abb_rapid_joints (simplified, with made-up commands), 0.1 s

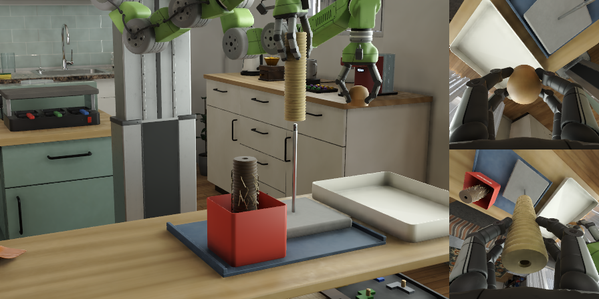R joints -29 41 61 21 114 155 24, 591 80 452, 13 7 -99, -48 88 0, 37, tips 18 -26 146, 18 27 146, -18 27 146, -18 -26 147. L joints 11 19 66 31 113 156 147, 590 294 326, 0 0 -100, -71 -70 0, 33, tips 19 24 145, 18 -24 145, -18 -25 145, -18 25 146. Torso joints 830. Base. Camera 1865 -860 556, -85 49 -22, 50 87 -1
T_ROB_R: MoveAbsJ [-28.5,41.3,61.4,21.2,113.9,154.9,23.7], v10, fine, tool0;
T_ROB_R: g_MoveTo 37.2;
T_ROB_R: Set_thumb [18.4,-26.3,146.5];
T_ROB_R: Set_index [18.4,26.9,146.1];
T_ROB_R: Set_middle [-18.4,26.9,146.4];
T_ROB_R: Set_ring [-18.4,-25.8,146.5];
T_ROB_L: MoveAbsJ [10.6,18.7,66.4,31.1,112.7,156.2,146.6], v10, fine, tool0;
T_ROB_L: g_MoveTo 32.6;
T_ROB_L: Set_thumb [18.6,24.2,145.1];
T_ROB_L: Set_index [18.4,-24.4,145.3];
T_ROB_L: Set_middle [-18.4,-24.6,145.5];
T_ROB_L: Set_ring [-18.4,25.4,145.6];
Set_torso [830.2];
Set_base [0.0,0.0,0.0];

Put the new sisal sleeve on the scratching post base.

T_ROB_R: MoveAbsJ [-28.8,40.5,61.2,22.1,114.2,154.7,24.1], v40, fine, tool0;
T_ROB_R: g_MoveTo 22.3;
T_ROB_R: Set_thumb [18.2,-15.5,143.5];
T_ROB_R: Set_index [18.4,11.5,141.6];
T_ROB_R: Set_middle [-18.4,10.3,141.7];
T_ROB_R: Set_ring [-18.4,-9.8,141.9];
T_ROB_L: MoveAbsJ [10.5,18.6,66.5,31.0,112.7,156.3,146.5], v10, fine, tool0;
T_ROB_L: g_MoveTo 17.9;
T_ROB_L: Set_thumb [16.8,-3.8,132.1];
T_ROB_L: Set_index [26.4,16.6,122.3];
T_ROB_L: Set_middle [-9.4,16.4,123.5];
T_ROB_L: Set_ring [-10.4,-17.6,121.6];
Set_base [0.0,-0.1,0.0];
